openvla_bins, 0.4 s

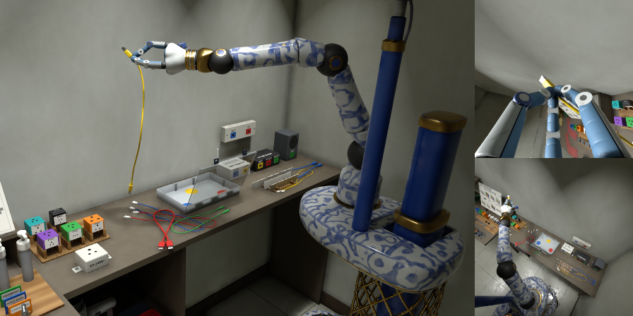R -295 -296 1246, -99 -6 8, -5 98 17, 0, tips 0 -6 147, 7 4 148, -8 3 148. Base. Camera 1556, 5 -93 -36

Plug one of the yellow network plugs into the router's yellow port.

128 128 128 128 128 128 1 128 128 128 128 128 128 128 128 128 128 128 128
